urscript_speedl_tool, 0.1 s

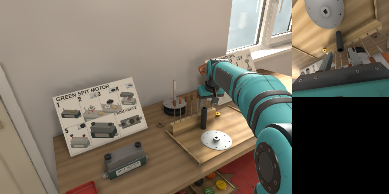R 258 484 813, -4 93 38, -99 0 -10, 49. Base. Camera 651, -4 46 89, 100 8 0

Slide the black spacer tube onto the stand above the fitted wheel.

speedl(in_tool([0.003, 0.000, 0.067, 0.00, 0.00, 0.00]), a=5)
rq_move(140)
set_base([0.000, 0.000, 0.00])
